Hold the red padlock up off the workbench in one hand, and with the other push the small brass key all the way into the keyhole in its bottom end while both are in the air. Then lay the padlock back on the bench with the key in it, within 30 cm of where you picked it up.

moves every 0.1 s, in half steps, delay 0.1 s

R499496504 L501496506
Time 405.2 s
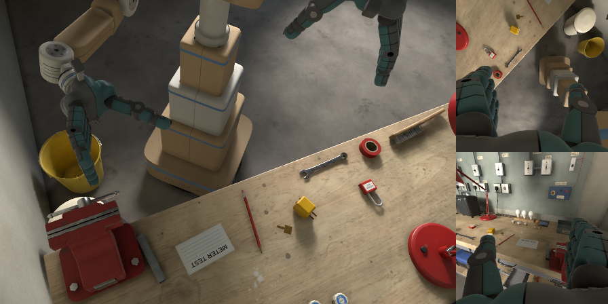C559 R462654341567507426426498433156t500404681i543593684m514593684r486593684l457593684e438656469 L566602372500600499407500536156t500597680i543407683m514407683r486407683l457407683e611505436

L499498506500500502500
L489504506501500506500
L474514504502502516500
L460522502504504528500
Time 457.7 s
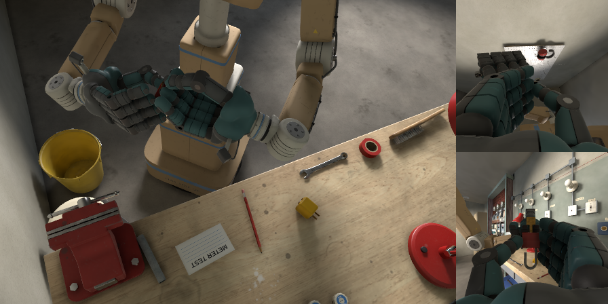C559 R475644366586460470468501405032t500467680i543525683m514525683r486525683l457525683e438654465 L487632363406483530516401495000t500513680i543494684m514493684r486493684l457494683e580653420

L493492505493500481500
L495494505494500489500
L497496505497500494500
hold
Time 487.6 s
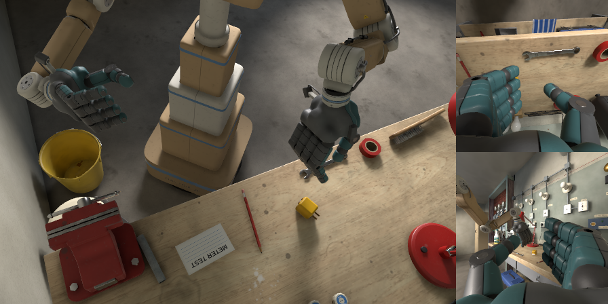C559 R452654374586460470467501406050t500460680i543536683m514536683r486536683l457536683e423650466 L581672348519593470590495542050t500539680i543464684m514464684r486464684l457464684e618639428

L413506516493460533500
L413504516493462533500
L413504516493462533500
L414506518491460534500
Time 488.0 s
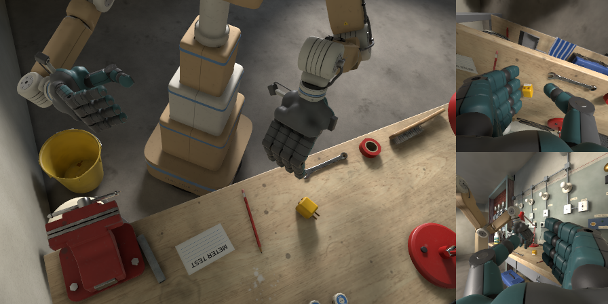C559 R452654374586460470467501406050t500460680i543536683m514536683r486536683l457536683e423651466 L562674351505595468572518567050t500539680i543464684m514464684r486464684l457464684e604649430

L414506518490460532500
L420506517492464529500
L428504516494468527500
L443502512495474523500
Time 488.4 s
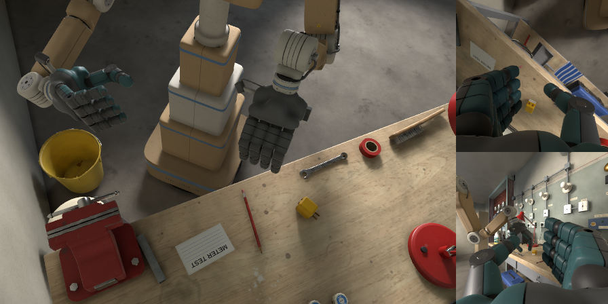C559 R452654374586460470467501406050t500460680i543536683m514536683r486536683l457536683e423651466 L543676354494592462542537583050t500539680i543464684m514464684r486464684l457464684e585659439

L463500509496484515500
L480500505497492508500
hold
hold
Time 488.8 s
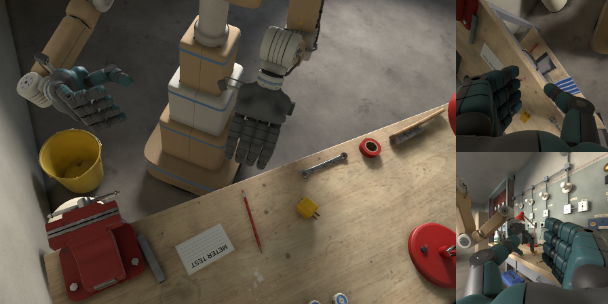C559 R452654374586459470467501406050t500460680i543536683m514536683r486536683l457536683e423651466 L534677356488590458525544586050t500539680i543464684m514464684r486464684l457464684e574663445

hold
L501496504
L497496505500500502500
L491496507503500506500
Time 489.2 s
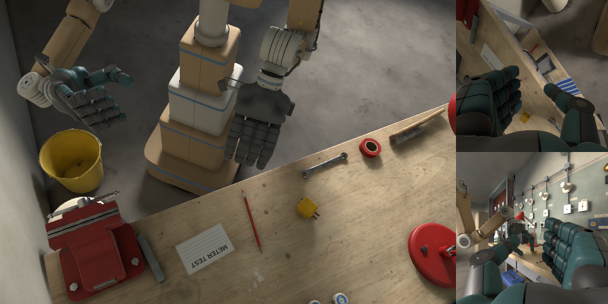C559 R452654374586459470467501406050t500460680i543536683m514536683r486536683l457536683e423651466 L534677356488590458525544586050t500539680i543464684m514464684r486464684l457464684e574663446

L482494513504500512500
L470492518507500521500
L461492524510500527500
L457492526512502529500
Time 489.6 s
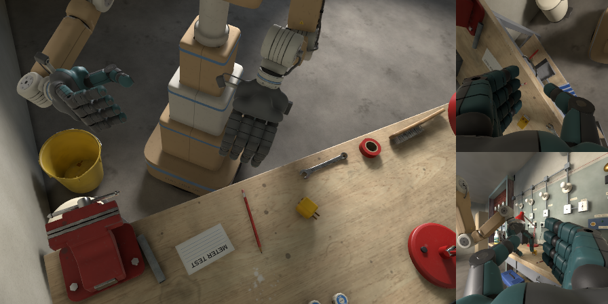C559 R452654374586459470467501406050t500460680i543536683m514536683r486536683l457536683e423651466 L529677358480590460520543588050t500539680i543464684m514464684r486464684l457464684e576662445

L457490526512502531500
L461490526512500531500
L469492523510500525500
L478494515506502517500
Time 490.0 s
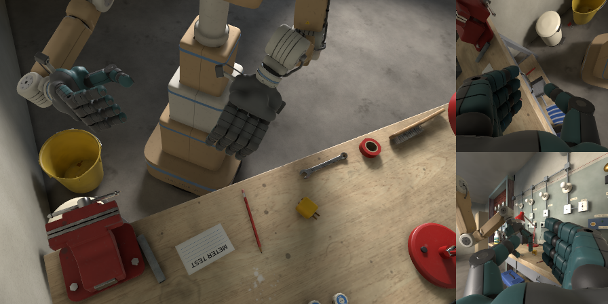C559 R452654374586459470467501406050t500460680i543536683m514536683r486536683l457536683e423651466 L520675363461586468511539591050t500539680i543464684m514464684r486464684l457464684e581662445

L485496510503502510500
hold
hold
hold
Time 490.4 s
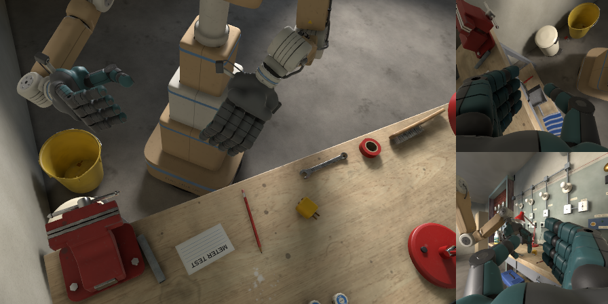C559 R452654374586459470467501406050t500460680i543536683m514536683r486536683l457536683e423651466 L516675365454584471509537592050t500539680i543464684m514464684r486464684l457464684e583662446

hold
hold
R495500505506502503500t500494500i500506500m500506500r500506500l500506500
R485506508513504508500t500489500i500512500m500512500r500512500l500512500
R473514512524508513500t500483500i500516500m500516500r500516500l500516500
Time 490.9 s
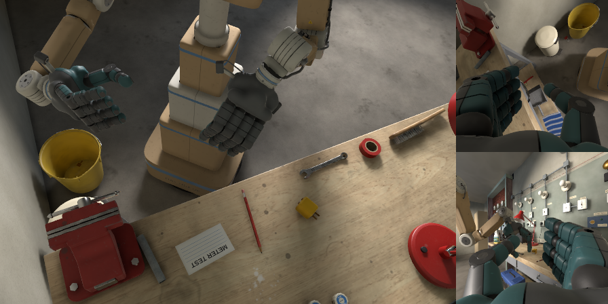C559 R451655374587462467466504406053t500459680i543538683m514538683r486538683l457538683e423651467 L517675365454584471509537592050t500539680i543464684m514464684r486464684l457464684e583661446

R461522513537512517500t500480500i500518500m500518500r500518500l500518500
R452528517545516522500t500482500i500516500m500516500r500516500l500516500
R448530517550520525500
R448530517552524527500
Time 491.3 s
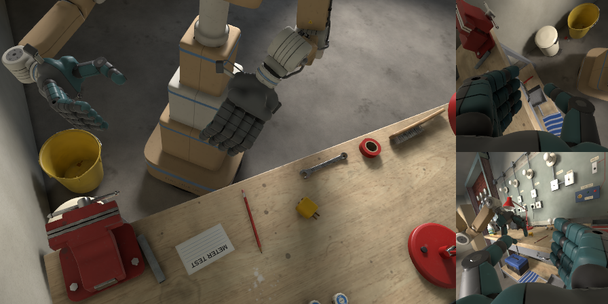C559 R442661376587487452455525414091t500441680i543558684m514558684r486558684l457558684e418654481 L516675365454584471509537592050t500539680i543464684m514464684r486464684l457464684e583661446

R448528519552526527500
R448528521550528525500
R451528523548532524500
R451528525545534522500
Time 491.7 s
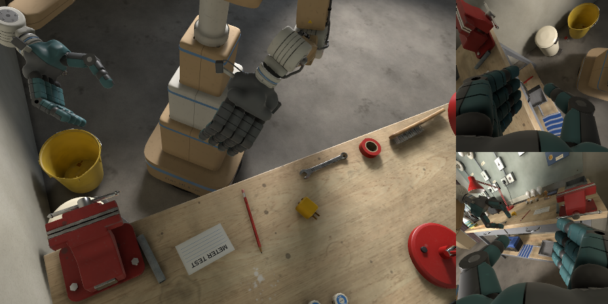C559 R430669380574526438433543439099t500436680i543561683m514561683r486561683l457561683e411654497 L516675365454584471509537592050t500539680i543464684m514464684r486464684l457464684e583661446

R451526527543536522500
R449526527544538524500
R448526530542542522500
R446526534540546523500
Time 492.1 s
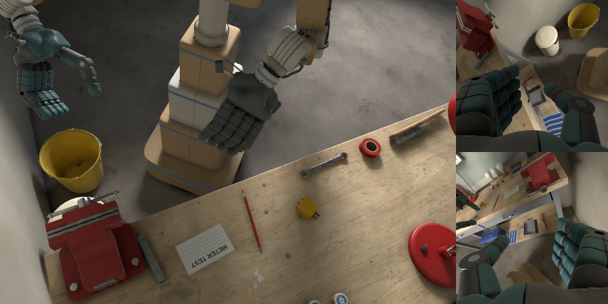C559 R418676385547559435413543476099t500436680i543561683m514561683r486561683l457561683e408653506 L516675365454584471509537592050t500539680i543464684m514464684r486464684l457464684e583661446

R446526536538548523500
R446524536535550521500
R445524540535554519500
R446522544535556519500
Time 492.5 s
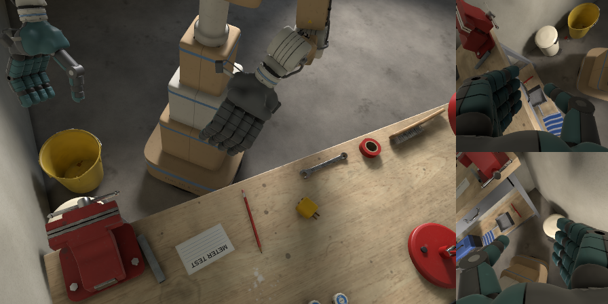C559 R404682393512581443407529521099t500436680i543561683m514561683r486561683l457561683e411655508 L516675365454584471509537592050t500539680i543464684m514464684r486464684l457464684e583661446

R446518544533558520500
R451516541529554518500
R463514536524544515500
R474510528519532509500
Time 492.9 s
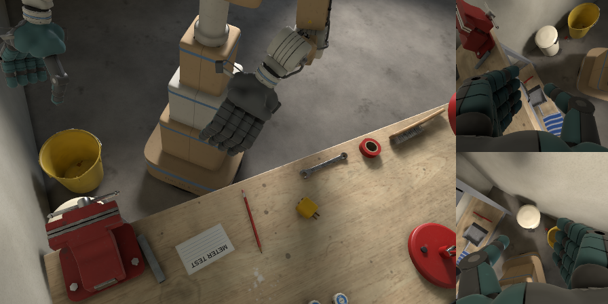C559 R392686403481591463422509562099t500436680i543561683m514561683r486561683l457561683e419658501 L516675365454584471509537592050t500539680i543464684m514464684r486464684l457464684e583661446

R484506518513520506500
R495502509507510505500
hold
R502498502502500500500
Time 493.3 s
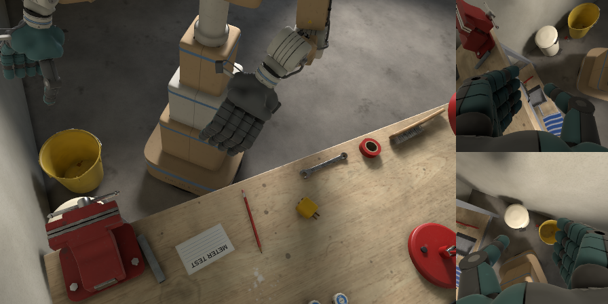C559 R388687406473592473431500572099t500436680i543561683m514561683r486561683l457561683e423660497 L516675365454584471509537592050t500539680i543464684m514464684r486464684l457464684e583661446

hold
hold
R502498502
hold
R504498501
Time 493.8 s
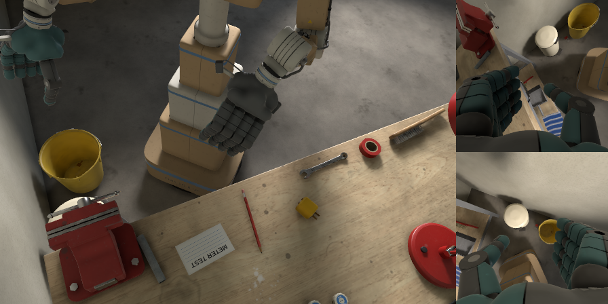C559 R388687406473593474430500572099t500436680i543561683m514561683r486561683l457561683e424660496 L516675365454584471509537592050t500539680i543464684m514464684r486464684l457464684e583661446

R504498499
hold
R502498502
hold
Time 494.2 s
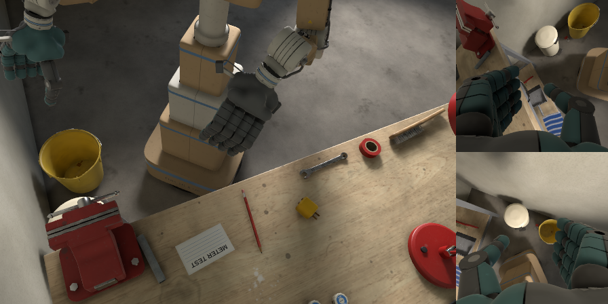C559 R389687406473593474430500572099t500436680i543561683m514561683r486561683l457561683e424660496 L516675365454584471509537592050t500539680i543464684m514464684r486464684l457464684e583661446

hold
R500496502t500505500i500495500m500495500r500495500l500495500 L491494505501502506500
R501494504t500511500i500489500m500489500r500489500l500489500 L479492509504506514500
R499492506498502502500t500512500i500488500m500488500r500488500l500488500 L464488517508510525500
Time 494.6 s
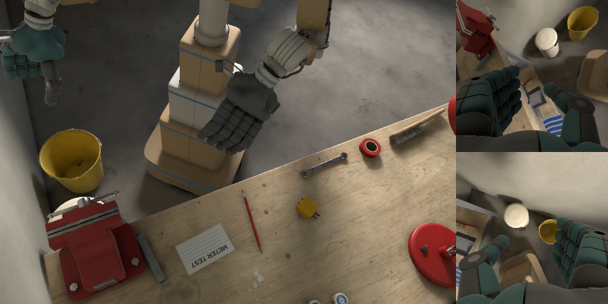C559 R389687406473593474430500572096t500437680i543560683m514560683r486560683l457560683e424660496 L515674366451582472509537593050t500539680i543464684m514464684r486464684l457464684e583661446

R497492508t500512500i500488500m500488500r500488500l500488500 L451482523511514535500
R497492510496502503500t500512500i500488500m500488500r500488500l500488500 L439476529514516542500
R495490511496504503500t500512500i500489500m500489500r500489500l500489500 L430472532517518550500
R495488511498504502500t500507500i500498500m500498500r500498500l500498500 L430472534520518554500
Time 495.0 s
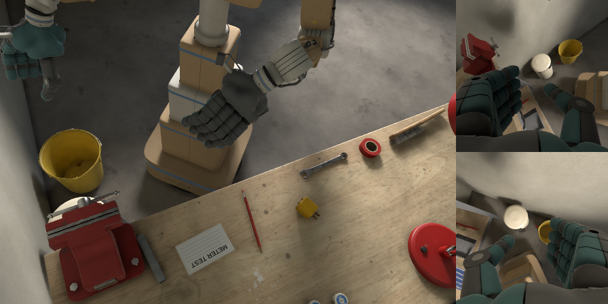C559 R388686407471592473432500573070t500449680i543545684m514545684r486545684l457545684e424660498 L502671371428568485510531595050t500539680i543464684m514464684r486464684l457464684e586661446

R495488511499502504500t500501500i500499500m500499500r500499500l500499500 L434470533522516554500
R495490511497502505500t500504500i500498500m500498500r500498500l500498500 L438468531522514555500
R497490510496504503500t500510498i500494499m500494499r500494499l500494499 L440466531522514555500
R498490512498504502500t500502500i500498500m500498500r500498500l500498500 L444466532520512556500
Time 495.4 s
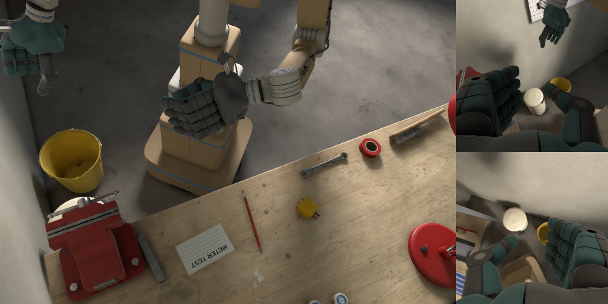C559 R387684409468590472433500575061t500454680i543542684m514542684r486542684l457542684e424660500 L487664378406535504511519597050t500539680i543464684m514464684r486464684l457464684e584662448

R495488511498504502500t500506499i500497500m500497500r500497500l500497500 L444466530520510556500
R495488511496504503500t500499500i500500501m500500501r500500501l500500501 L444468532522510555500
R497490510497502505500 L446466530522510555500
R497492508499502504500t500499501i500501500m500501500r500501500l500501500 L452468529519508552500
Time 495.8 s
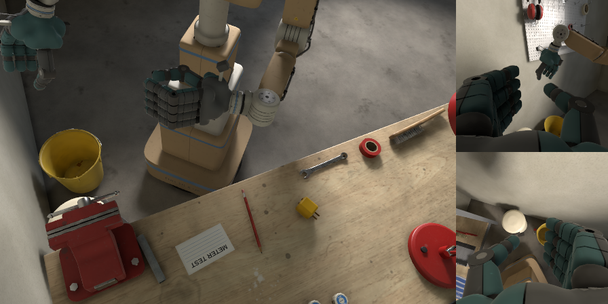C559 R386682411466589471436500577054t500459680i543539684m514539684r486539684l457539684e424660502 L474656384401491513513509599050t500539680i543464684m514464684r486464684l457464684e571664452

R499490508498502502500 L457472526519506546500
L467476521515504534500
R501494504498502500500 L476482515509502523500
L489490510504502514500
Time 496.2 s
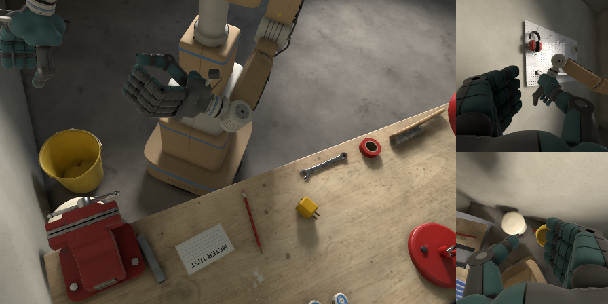C559 R385681412464588470436500577056t500458680i543540684m514540684r486540684l457540684e424660503 L465650389410460514515501599050t500539680i543464684m514464684r486464684l457464684e557664455

hold
R504496501
L504496501
hold
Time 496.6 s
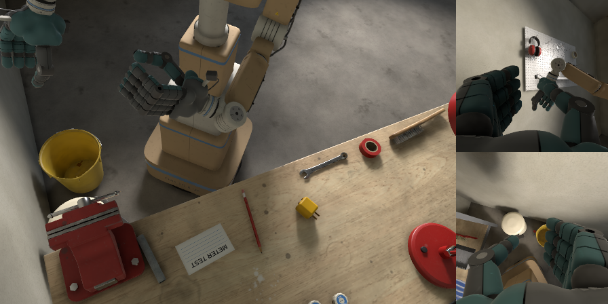C559 R385681413464588470437500578056t500458681i543540684m514540684r486540684l457540684e424660504 L464650389411456514515501599050t500539680i543464684m514464684r486464684l457464684e554664456

R502500502 L502500502
R502506502e499510494 L502508502e499510494
R502514502e499518492 L504514501e499518494
R502520502e497524492 L504520501e499524494
